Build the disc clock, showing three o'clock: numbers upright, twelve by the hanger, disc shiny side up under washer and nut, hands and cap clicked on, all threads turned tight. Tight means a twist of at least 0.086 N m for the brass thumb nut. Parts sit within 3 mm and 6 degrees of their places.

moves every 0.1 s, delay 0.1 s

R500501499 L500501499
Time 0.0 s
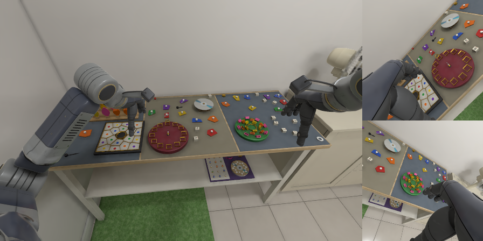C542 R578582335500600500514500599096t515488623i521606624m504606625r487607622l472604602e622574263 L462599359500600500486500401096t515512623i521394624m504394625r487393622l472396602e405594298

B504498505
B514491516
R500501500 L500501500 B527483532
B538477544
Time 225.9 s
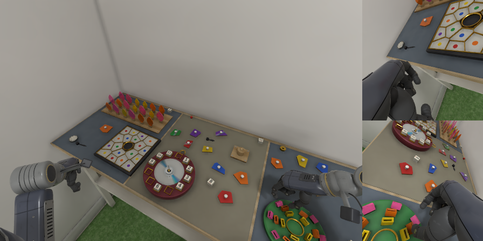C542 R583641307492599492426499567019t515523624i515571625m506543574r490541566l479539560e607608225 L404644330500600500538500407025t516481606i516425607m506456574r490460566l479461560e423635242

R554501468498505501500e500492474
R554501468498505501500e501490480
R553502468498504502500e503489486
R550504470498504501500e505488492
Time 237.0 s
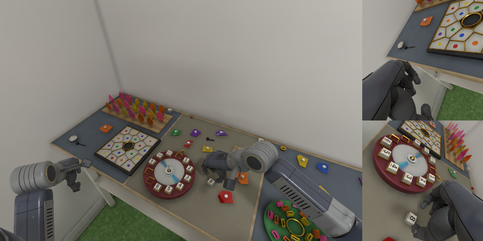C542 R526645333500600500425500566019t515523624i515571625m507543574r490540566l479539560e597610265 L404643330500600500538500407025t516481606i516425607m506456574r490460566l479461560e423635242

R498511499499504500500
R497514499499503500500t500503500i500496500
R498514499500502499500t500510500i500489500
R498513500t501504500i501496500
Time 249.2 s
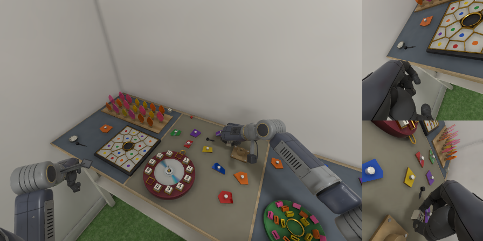C542 R547645373517591539409500541007t515531624i515561625m506545563r490542556l478542551e593603277 L404644330500600500538500407025t516481606i516425607m506456574r490460566l479461560e423635242

R437495484499502500500e488505507
R438495484500502500500e485504509
R438495484500502500500e483504510
R440495484500502500500e481503510
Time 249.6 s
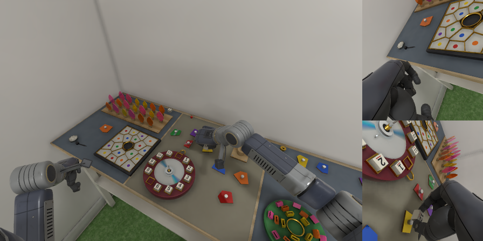C542 R521642367518591538410500544007t515531624i515561625m506545563r490542556l478542551e585604284 L404643330500600500538500407025t516481606i516425607m506456574r490460566l479461560e423635242

R448497486500502500500e482503508
R457499489e486503505
R471502493500501500500e494503501
R484502497
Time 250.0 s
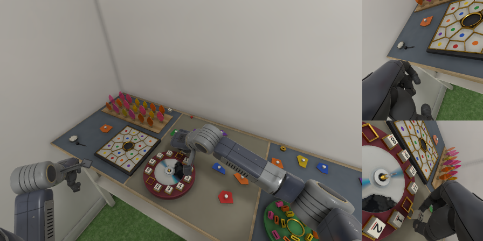C542 R499641361519591537411500546007t515531624i515561625m506545563r490542556l478542551e573604291 L404644330500600500538500407025t516481606i516425607m506456574r490460566l479461560e424635242

R494502498
hold
hold
hold
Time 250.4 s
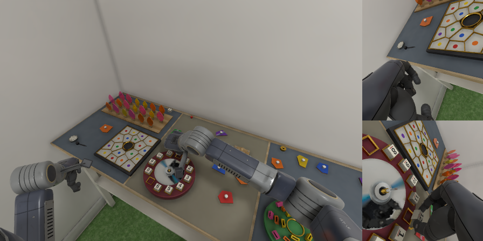C542 R495641360519591537411500547007t515531624i515561625m506545563r490542556l478542551e570604292 L404643330500600500538500407025t516481606i516425607m506456574r490460566l479461560e424635242

hold
hold
R499502501
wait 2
R498501500
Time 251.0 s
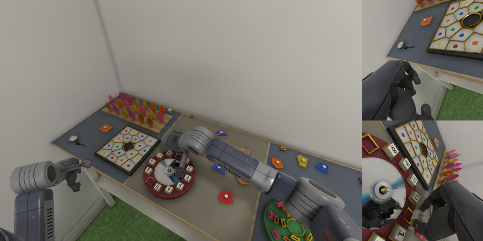C542 R495642360519591537411500546007t515531624i515561625m506545563r490542556l478542551e570604292 L404643330500600500538500407025t516481606i516425607m506456574r490460566l479461560e423635242

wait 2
R498504500
R498508499500501500500
R498511499
R497513499
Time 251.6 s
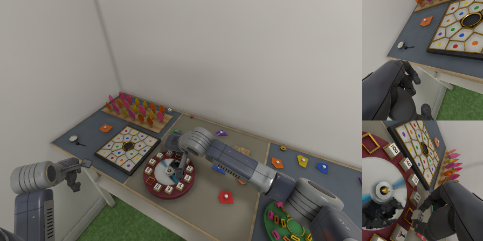C542 R495643360519591537412500547007t515531624i515561625m506545563r490542556l478542551e570605291 L404643330500600500538500407025t516481606i516425607m506456574r490460566l479461560e424635242

R498511500
R499507500t502511497i502489496r500501499
Rt501504499i501496499r500501500
Rt500499500i500501500r500499500
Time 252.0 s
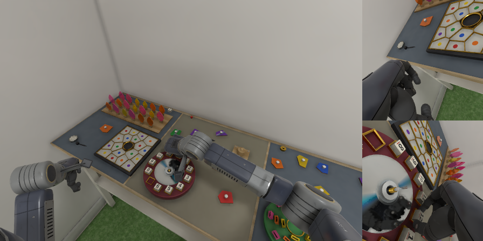C542 R494647360519591537412500547007t515531624i516560625m506545563r490542556l478542551e570607290 L404643330500600500538500407025t516481606i516425607m506456574r490460566l479461560e424635242

Rt500498500i500502500r500499500
Rt500497500i499503500
Rt500497500i499503500
Rt500497500
hold
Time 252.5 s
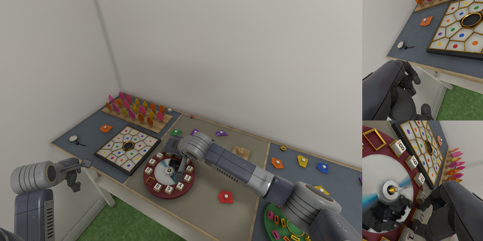C542 R495647360520591537412500547012t515527624i515564625m506545563r490542556l478542551e570607290 L404643330500600500538500407025t516481606i516425607m506456574r490460566l479461560e424635242

Rt500501500i500502500m500500501r500500501l500500501
Rt500501500m500499505r500499502
Rm500500504r500501504
Ri500502500m500501504r500501504l500500501
